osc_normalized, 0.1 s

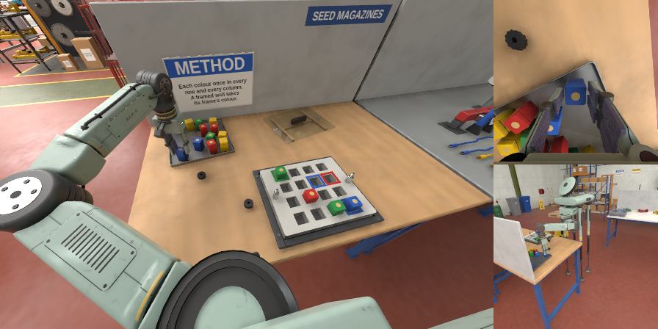R 763 139 59, 0 0 -100, 32 95 0, 41. Base. Camera 234 -17 497, 66 -14 -74, -21 -98 0

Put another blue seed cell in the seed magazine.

[0.002, 0.001, -0.003, 0.000, 0.000, 0.000, 0.31, 0.000, 0.000, 0.000]
